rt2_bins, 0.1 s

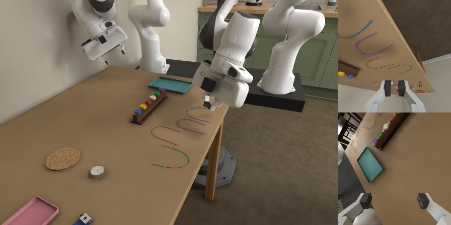R 422 -367 953, 13 62 -77, 62 -66 -42, 80. L 647 130 919, 32 -25 -91, 60 80 -1, 13. Camera 1285 251 1292, -78 -32 -53, -37 93 -2

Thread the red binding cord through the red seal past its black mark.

0 128 128 128 128 128 128 0 136 117 122 140 126 105 215
